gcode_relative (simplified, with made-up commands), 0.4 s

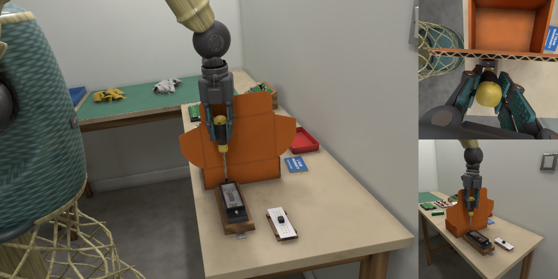R 563 -39 211, 0 5 -100, 96 -27 -2, 31. Camera 456 -809 549, 9 90 -42, 98 -15 -12

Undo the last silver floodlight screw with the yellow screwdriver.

G91 G1 X-2.1 Y0.3 Z-0.4 A-0.9 B-2.0 C40.2 S21.5
